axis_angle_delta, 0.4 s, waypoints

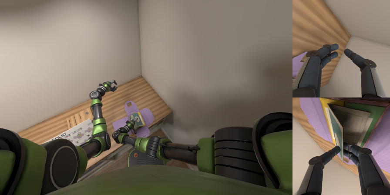R 422 86 875, 64 -28 -72, -33 74 -58, 0, tips 0 -10 145, 12 6 146, -12 8 147. L 709 257 1049, 65 -35 -68, 60 -32 73, 14, tips 0 16 145, 12 -15 147, -12 -15 147. Base. Camera 103 -2 1776, 53 -3 -85, -6 -100 0

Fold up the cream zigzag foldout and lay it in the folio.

right position: -0.3 0.5 -0.4; rotation: 0.93 0.38 -0.04 14.7; gripper: 1.7; thumb: 0.0 -0.8 0.1; index: 0.0 1.1 0.1; middle: 0.0 1.0 0.0
left position: 0.0 0.0 0.0; gripper: 1.4; thumb: 0.0 0.0 0.0; index: 0.0 0.0 0.0; middle: 0.0 0.0 0.0
